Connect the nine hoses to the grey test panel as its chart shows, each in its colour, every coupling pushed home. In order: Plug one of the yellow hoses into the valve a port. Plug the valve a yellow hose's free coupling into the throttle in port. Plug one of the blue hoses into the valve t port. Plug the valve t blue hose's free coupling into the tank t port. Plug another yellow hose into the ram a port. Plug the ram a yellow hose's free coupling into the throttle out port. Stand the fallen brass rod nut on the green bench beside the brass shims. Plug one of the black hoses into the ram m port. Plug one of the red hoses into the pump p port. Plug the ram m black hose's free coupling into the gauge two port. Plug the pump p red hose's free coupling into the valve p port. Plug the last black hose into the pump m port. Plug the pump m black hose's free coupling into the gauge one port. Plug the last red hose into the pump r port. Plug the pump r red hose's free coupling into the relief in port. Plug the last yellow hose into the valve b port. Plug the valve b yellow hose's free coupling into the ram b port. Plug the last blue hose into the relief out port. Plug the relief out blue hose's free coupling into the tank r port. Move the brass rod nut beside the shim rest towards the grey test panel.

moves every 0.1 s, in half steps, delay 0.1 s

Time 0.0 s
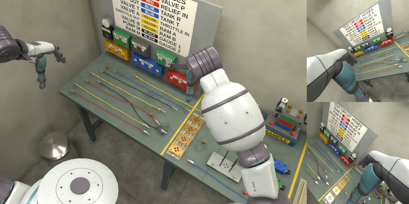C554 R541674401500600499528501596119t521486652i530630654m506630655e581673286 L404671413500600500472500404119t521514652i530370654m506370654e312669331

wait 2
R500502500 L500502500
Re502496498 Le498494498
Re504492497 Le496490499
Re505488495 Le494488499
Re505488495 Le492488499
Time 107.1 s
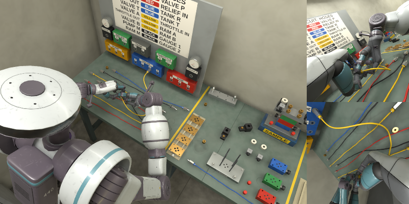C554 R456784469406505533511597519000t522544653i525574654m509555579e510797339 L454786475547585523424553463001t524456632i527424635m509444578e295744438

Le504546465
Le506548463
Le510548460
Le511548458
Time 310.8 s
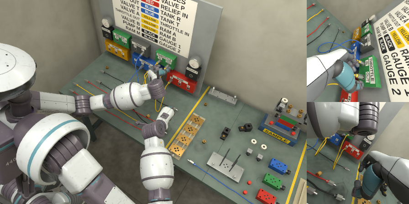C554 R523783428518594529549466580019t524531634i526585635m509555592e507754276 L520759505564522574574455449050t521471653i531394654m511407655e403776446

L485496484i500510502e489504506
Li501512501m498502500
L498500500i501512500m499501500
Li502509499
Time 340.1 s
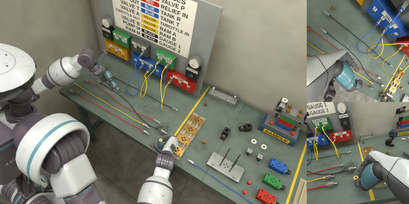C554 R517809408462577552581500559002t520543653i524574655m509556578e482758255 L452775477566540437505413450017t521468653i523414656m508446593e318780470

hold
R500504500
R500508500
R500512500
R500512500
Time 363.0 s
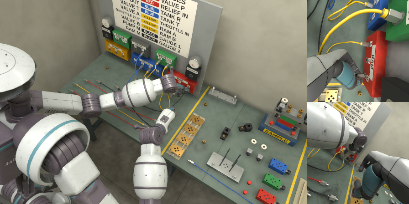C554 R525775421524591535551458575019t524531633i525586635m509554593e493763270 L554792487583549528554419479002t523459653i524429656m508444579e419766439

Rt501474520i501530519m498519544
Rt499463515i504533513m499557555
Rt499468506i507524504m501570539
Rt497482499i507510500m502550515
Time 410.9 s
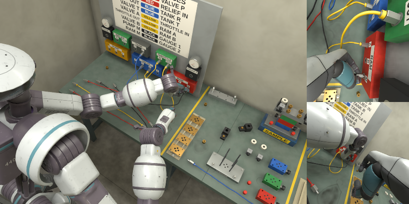C554 R525775420523591535550458575019t525531633i525585636m509554593e490766271 L555792489582549529555419480000t518454652i525427655m509445579e420765438

L517496516e510480513
L519498517e510480515
L519498517e512480512
L516500512
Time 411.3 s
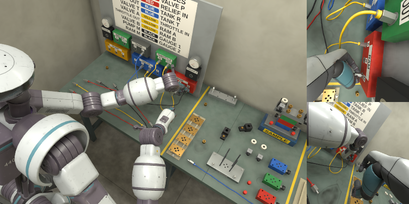C554 R525775420523591535550458575019t525531633i525585636m509554593e490766271 L556791490582549529555419480000t513450650i524424655m509445578e421763439

hold
Lt515460479i510552471
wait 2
Rt500497504i500505506m500500505
Rt500486515i501519516m499507527
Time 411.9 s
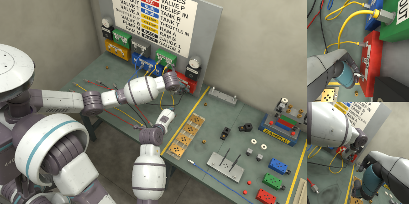C554 R525775420523591535550458575019t525531633i525585636m509554593e490766271 L556791490582549529555419481000t511448649i524423655m509445578e422762440

Rt502471520i503533518m498535553
Rt498464514i504532511m496565553
Rt497472504i507522502m500561531
Rt496486498i506510498m504540507
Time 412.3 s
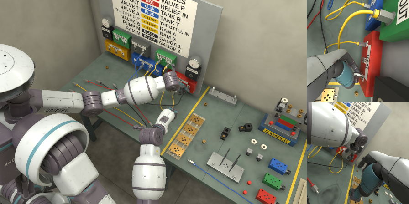C554 R525775420523591535550458575080t525502654i528619655m505586647e490766271 L556791490582549529555419481000t511448649i524423655m509445578e422762440

Rt498494498m504519500
hold
hold
hold
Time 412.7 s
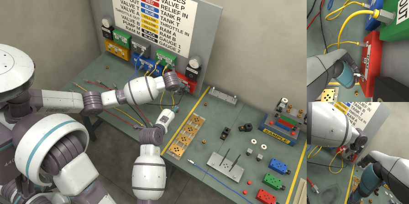C554 R525775420523591535550458575119t521487652i533625655m509629655e490766271 L556791490582549529555419481000t511448649i524423655m509445578e422762440

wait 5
L502504502500500500500
hold
hold
hold
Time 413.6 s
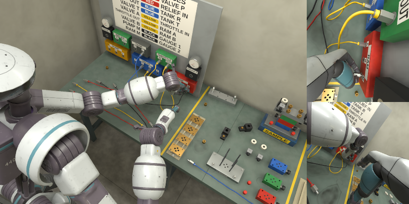C554 R525775420523591535550458575119t521487652i533624655m509630655e490766271 L556791490582550529556419482000t512449649i524423655m509445578e422762440

L500500500500500500500
hold
hold
hold
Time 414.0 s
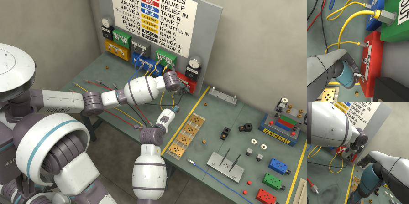C554 R525775420523591535550458575119t521487652i533624655m509630655e490767271 L556791490582550529556419483000t512449649i524423655m509445578e422762440

Rt500505501i501503499m500499500 L509502507504502499500t515460479i509550472
Rt500509501i501500499m500496499 L514502510504504497500t514467484i508545477m500500502
Rt500511501i500496499m500493500 L514502510504504497500t511490497i503523491m500500507
R502502502t500511501i500494499m500490500 L514500510t510512503i499500498m500502510
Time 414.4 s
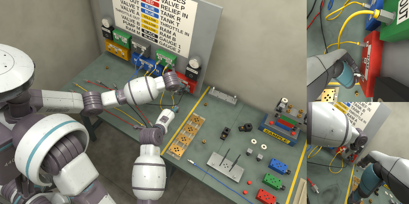C554 R525775420523591535550458575110t522494653i534622656m509627654e490767271 L556791490582549529555419481000t511449649i524423655m509445580e422762440

Rt500511500i500494498m500490500 Lt510518504i499494500m500501507
Rt500511500i500494499m500489500 L507498503t508517503i499492500
R503502504505506505500t500511500i500492500m500489500 L482490491t508517503i499493501m500500503
R506500509510512511500t500511500i500491500m500489500 L456478479500502498500t509516503i499497500m500500503e460540504
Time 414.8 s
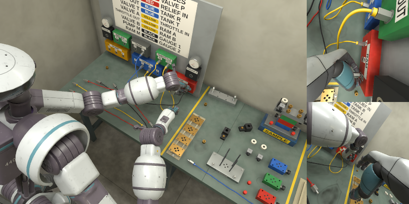C554 R525775420523591535551458575086t522507653i533614655m509614654e490766271 L557791490582549529555419480010t518462652i523417655m509446588e422762440

R508500513514516514500t500511500i500490500m500489500 L433472464500512498500t505509501i499500500e430550533
R511498517519520517500t500509500i500489500m500489500 L424468454499524496500t498498500i500501500m500500503e409546563
R511500517519524519500t500508500i500489500m500489500 L420474444499532494500t496494499m500499502e398536583
R511500518520526521500t500508500i500489500m500489500 L423476439499538494500i500501500e397520591
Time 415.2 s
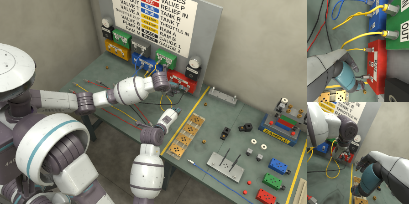C554 R527775424517588543565457562060t522520653i533600655m509600654e483776276 L543784482586547520551418474021t524472654i523416655m509446592e409771446

R511502518522526521500t500508500i500489500m500489500 L421480440499540496500e400520573
R511500518521526519500t500499500i500499500m500499500 L416478445497542494500t500498500e404524548
R511500517521524519500t500506499i500496499m500497499 L407476462497540494500e401526540
R511500517521524519500t500501500i500497500m500497500 L398474484499536494500e396520543
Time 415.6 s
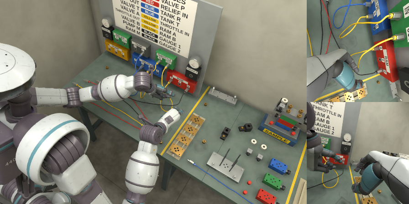C554 R529775428513583554582461542045t522525653i533591655m509591654e471789287 L527780469590543495538416462016t521468653i523416655m509445592e388776460

R511502517520526521500t500499500i500499500m500499500 L394476507499530496500e394512545
R511502518520526521500t500506499i500497500m500497500 L393478525497526496500e394504543
R511502518522524521500t500501500i500499500m500499500 L394478533498524498500e391498542
R511504518520524521500t500504500i500498500m500498500 L394478533500524498500e391494538
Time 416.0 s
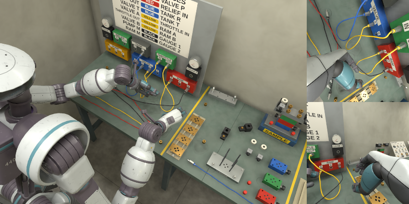C554 R531775432510576564593470520038t522530653i533588654m509588654e458799300 L504774470589541477528415456016t522467653i523416655m509445592e365779469

R511502518520524521500t501509498i500495499m500495499 L396476531499524496500e390488536
R509502519520524521500t500499500i500499500m500500501e453524570 L396478531499524496500e388484532
R509502519520524523500m500501500e479514546 L394480533500524498500e389480528
R511500517520522523500i500502501e505502521 L396478533500522498500e390476524
